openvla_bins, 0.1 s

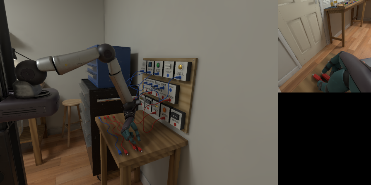R -15 255 735, 53 80 -29, -63 15 -76, 10, tips 15 29 124, 15 65 125, 6 43 74, -10 40 66, -21 39 59. Base. Camera 456, 4 -97 -23

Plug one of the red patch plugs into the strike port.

128 128 128 128 128 128 28 128 128 128 128 128 128 128 128 128 128 128 128 128 128 128 128 128 128
